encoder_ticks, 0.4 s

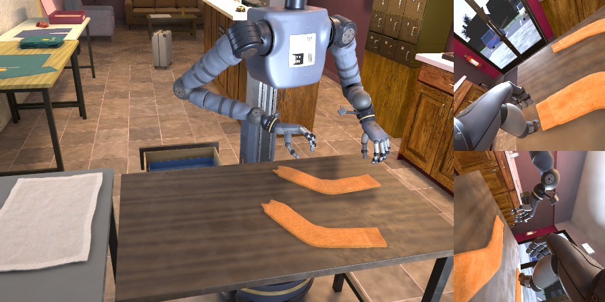R joints -48 25 -29 133 -54 -9 11, 269 -71 258, 74 1 -67, 39 81 45, 44, tips 15 17 124, 21 77 125, 4 76 125, -12 77 122, -27 79 109. L joints -11 35 -29 132 -1 -68 38, 379 164 226, 9 -2 -100, -99 14 -9, 36, tips 15 -21 125, 21 -72 125, 4 -73 125, -12 -73 122, -27 -75 109. Torso joints 784. Base. Camera 1184 -951 885, -76 46 -46, 50 86 2
1498,2329,1721,3562,1434,1946,2171,44,15,17,124,21,77,125,4,76,125,-12,77,122,-27,79,109,1924,2441,1716,3551,2037,1271,2481,36,15,-21,125,21,-72,125,4,-73,125,-12,-73,122,-27,-75,109,784,0,0,2048

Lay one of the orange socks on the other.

1392,2297,1742,3580,1483,1866,2384,44,15,17,124,21,77,125,4,77,125,-12,77,122,-27,79,109,1925,2442,1717,3553,2038,1269,2480,36,15,-22,125,21,-72,126,4,-73,126,-12,-73,122,-27,-75,110,783,0,0,2048
